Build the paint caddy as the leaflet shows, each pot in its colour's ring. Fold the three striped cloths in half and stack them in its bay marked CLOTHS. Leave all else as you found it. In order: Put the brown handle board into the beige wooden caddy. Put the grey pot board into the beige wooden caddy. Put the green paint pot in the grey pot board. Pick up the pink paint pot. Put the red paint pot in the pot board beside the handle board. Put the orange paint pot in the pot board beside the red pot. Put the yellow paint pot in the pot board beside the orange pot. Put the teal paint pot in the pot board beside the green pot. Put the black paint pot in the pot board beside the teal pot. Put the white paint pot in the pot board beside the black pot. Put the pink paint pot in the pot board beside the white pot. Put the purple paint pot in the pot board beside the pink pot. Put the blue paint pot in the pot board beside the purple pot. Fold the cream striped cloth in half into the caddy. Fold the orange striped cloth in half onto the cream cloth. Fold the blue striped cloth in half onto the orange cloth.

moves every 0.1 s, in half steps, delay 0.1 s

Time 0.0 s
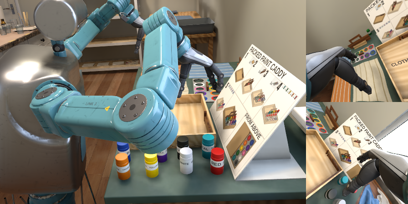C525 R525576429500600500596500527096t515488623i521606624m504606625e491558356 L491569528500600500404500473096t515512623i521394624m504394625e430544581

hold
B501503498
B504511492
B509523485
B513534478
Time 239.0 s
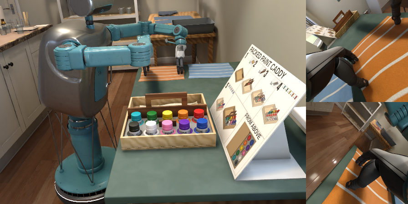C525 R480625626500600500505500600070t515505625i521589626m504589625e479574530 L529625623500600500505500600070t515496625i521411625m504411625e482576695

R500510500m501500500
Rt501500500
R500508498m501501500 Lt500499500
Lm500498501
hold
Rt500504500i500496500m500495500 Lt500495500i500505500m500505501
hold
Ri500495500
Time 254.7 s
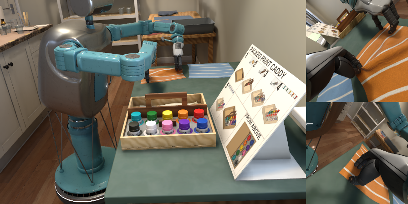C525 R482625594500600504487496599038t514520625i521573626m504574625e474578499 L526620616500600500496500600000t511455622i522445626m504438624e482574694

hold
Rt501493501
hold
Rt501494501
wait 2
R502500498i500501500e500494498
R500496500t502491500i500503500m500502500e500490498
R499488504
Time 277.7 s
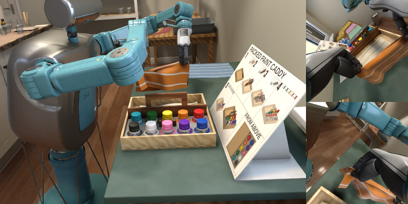C525 R479592531500600499503501600000t516537623i521552625m507552626e474557438 L525585530500600500503500600000t511455622i522445626m504438624e489558609

hold
hold
hold
hold
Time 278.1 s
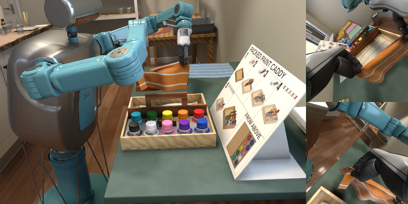C525 R479592531500600499503501600000t516537623i521552625m507552626e474557438 L525585530500600500503500600000t511455622i522445626m504438624e489558609

hold
hold
hold
hold
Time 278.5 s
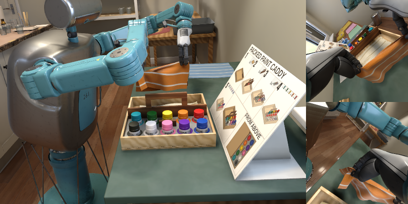C525 R479592531500600499503501600000t516537623i521552625m507552626e474557438 L525585530500600500503500600000t511455622i522445626m504438624e489558609

hold
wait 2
R501496494 L501498492498500500500
R502490486498500500500 L503496483
R504482475496500501500 L505492471496500501500
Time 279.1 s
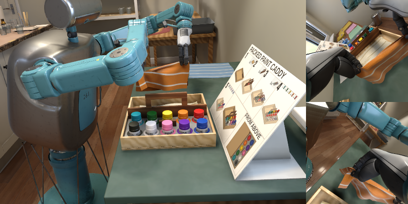C525 R479592531499600499503501600000t516537623i521552625m507552626e474557437 L525585530500600500503500600000t511455622i522445626m504438624e489558608

R506476464496502499500 L508490460492500501500
R507476454494502499500 L510492448490502500500
R507480446490500500500 L511494441488502500500
R508490440486500500500 L508498438486500500500
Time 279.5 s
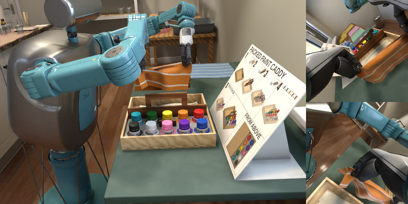C525 R480587522500600494504506600000t516537623i521552625m507552626e472555433 L527583520500600494504506600000t511455622i522445626m504438624e491559603

R508496438484500501500 L506500436484500501500e513504465
R506500436484500501500 L506502436484500501500
R506502436484500501500 L506504436484500501500
R504508439484500501500e483492468 L506508436484500501500
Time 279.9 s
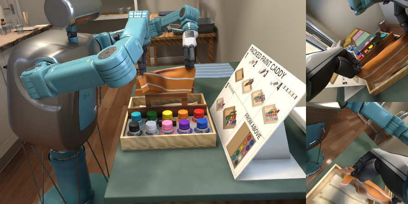C525 R481586510500599485504515599000t516537623i521552625m507552626e469553426 L528583507499599484504516599000t511455622i522445626m504438624e494560595

R502510439484500501500e483494470 L504512439484500501500
R500514439482500501500e483496470 L500516439484500501500
R500518439482500503500 L500518439484498501500
R500522441484500503500 L500522441484498501500
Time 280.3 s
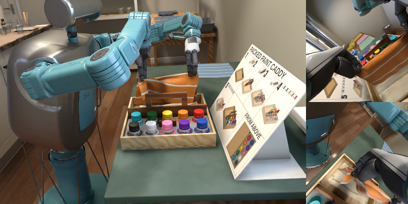C525 R482589495499596472504528596000t516537623i521552625m507552626e465552419 L529586492498596471504529596000t511455622i522445626m504438624e497564587

R499526443484500501500 L498524441484500499500
R498524450486500500500 L495524448486500500500
R497520458488500500500 L497520458488500500500
R499514468490500500500 L499514470490500500500e501512484
